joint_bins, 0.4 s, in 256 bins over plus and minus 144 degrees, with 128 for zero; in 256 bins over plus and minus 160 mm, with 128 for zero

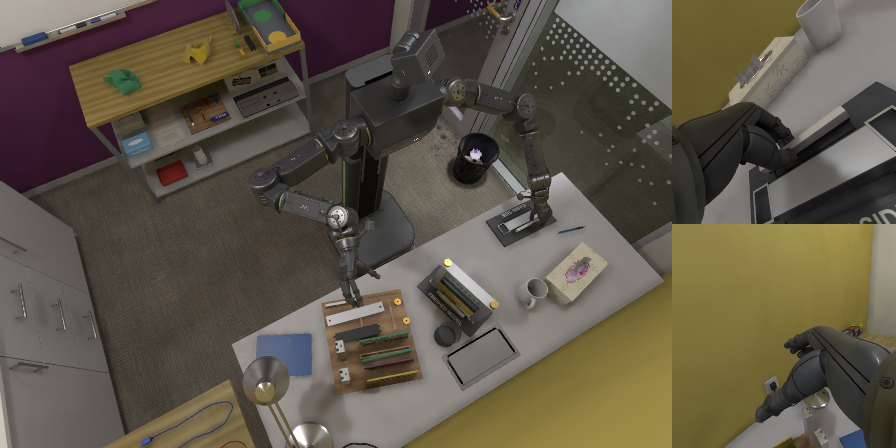R joints 91 85 -72 119 38 -60 118, 562 -402 1296, 80 28 -53, 47 -84 27, 81, tips 13 -10 103, 18 89 104, 3 90 105, -11 90 102, -24 88 86. L joints 44 64 -78 73 60 -20 28, 525 452 807, 0 -1 -100, -100 -4 0, 5, tips 13 -30 104, 20 -47 106, 6 -48 105, -9 -36 47, -19 -35 42. Torso joints 801. Base. Camera 786 -593 2291, -39 19 -90, 47 88 -2

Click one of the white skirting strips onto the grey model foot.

128 128 128 128 128 128 128 255 128 128 128 128 128 128 128 128 128 128 128 128 128 128 128 128 128 128 127 129 128 127 0 128 128 128 128 128 128 128 128 128 128 128 128 128 128 128 128 128 128 128
